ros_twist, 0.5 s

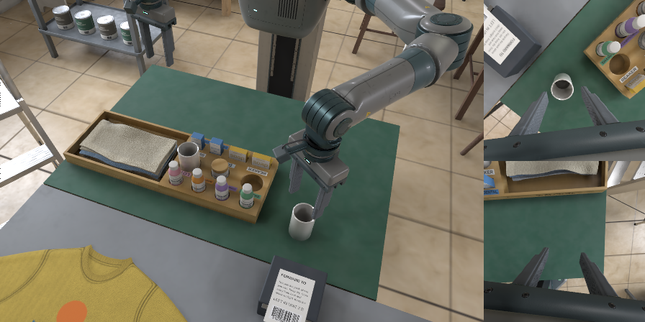R 428 -261 928, 0 0 -100, -18 -98 0, 66. L 736 291 892, -1 0 -100, -57 -82 1, 70. Camera 1239 329 1579, -61 -24 -76, -38 92 2

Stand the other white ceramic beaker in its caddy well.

right_twist: {linear: {x: 0.000, y: 0.000, z: 0.000}, angular: {x: 0.00, y: 0.00, z: 0.00}}
right_gripper: {position: 0.066}
left_twist: {linear: {x: 0.000, y: 0.002, z: -0.026}, angular: {x: 0.00, y: 0.00, z: 0.00}}
left_gripper: {position: 0.070}
